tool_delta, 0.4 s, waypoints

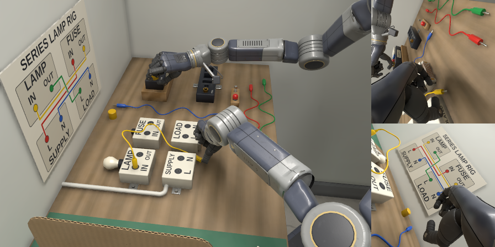R -113 583 928, -74 67 3, -58 -61 -54, 15, tips 17 26 106, 17 68 108, 6 43 75, -10 40 66, -21 39 59. L 48 651 667, -35 93 6, -19 0 -98, 15, tips 17 -26 107, 17 -68 108, 6 -44 75, -10 -40 66, -21 -39 60. Base. Camera 698, -1 63 77, 100 1 0

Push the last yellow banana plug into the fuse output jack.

R500500500500500500501t500500500i499501500m500500500r500500500l500500500 L498491543498470494501t500500500i500500500m500500500r500500500l500500500 B500500500
